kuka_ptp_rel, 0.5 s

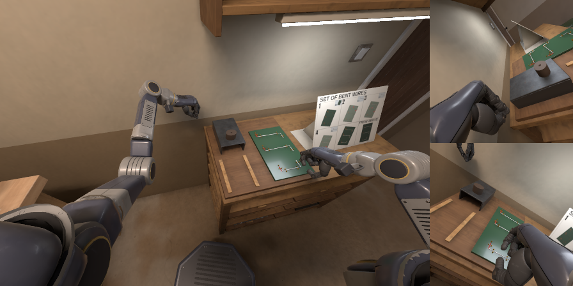R joints 92 64 -79 115 78 -70 2, 418 -296 160, 0 16 -99, 95 31 5, 6, tips 18 31 106, 18 62 108, 6 43 73, -10 40 66, -22 39 59. L joints 15 59 -9 52 54 -82 -57, 675 163 168, 15 -23 -96, -55 79 -27, 0, tips 13 -44 121, 22 -48 125, 3 -50 125, -12 -51 122, -27 -53 109. Torso joints 604. Base. Camera 112 7 623, 65 7 -76, 10 -99 0

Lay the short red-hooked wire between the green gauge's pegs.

R: PTP_REL {A1 0.30, A2 0.12, A3 0.22, A4 0.41, A5 0.26, A6 -0.28, A7 0.12}
R: GRIP(6.9)
R: SET_middle({middle_x 0.0, middle_y 0.6, middle_z 1.0})
L: PTP_REL {A1 0.17, A2 -0.09, A3 0.04, A4 0.32, A5 0.02, A6 -0.27, A7 0.07}
L: SET_thumb({thumb_x -1.1, thumb_y 0.4, thumb_z 0.4})
L: SET_index({index_x 0.2, index_y -0.2, index_z 1.1})
